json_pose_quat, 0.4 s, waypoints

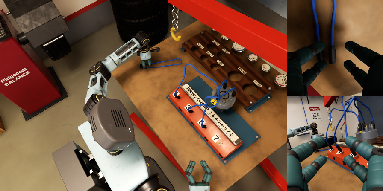R 307 -188 173, 55 79 28, 84 -52 -18, 30, tips 18 -23 131, 19 23 131, -19 23 131, -19 -23 131. L 483 499 62, 0 0 -100, -47 -88 0, 30, tips 18 23 131, 19 -23 131, -19 -23 131, -19 23 131. Base. Camera 81 -326 1215, 19 48 -86, 83 -55 -12
{"right": {"position": [0.307, -0.188, 0.173], "rotation": [0.435, -0.555, -0.229, -0.671], "gripper": 0.030, "thumb": [0.018, -0.023, 0.131], "index": [0.019, 0.023, 0.131], "middle": [-0.019, 0.023, 0.131], "ring": [-0.019, -0.023, 0.131]}, "left": {"position": [0.483, 0.499, 0.062], "rotation": [0.002, 0.970, -0.245, 0.000], "gripper": 0.030, "thumb": [0.018, 0.023, 0.131], "index": [0.019, -0.023, 0.131], "middle": [-0.019, -0.023, 0.131], "ring": [-0.019, 0.023, 0.131]}, "base": [0.000, 0.000, 0.000]}

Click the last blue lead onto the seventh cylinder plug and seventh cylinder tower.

{"right": {"thumb": [0.018, -0.024, 0.131], "ring": [-0.019, -0.024, 0.131]}, "left": {"position": [0.484, 0.498, 0.024], "rotation": [0.002, 0.969, -0.249, 0.000], "index": [0.019, -0.023, 0.130]}}
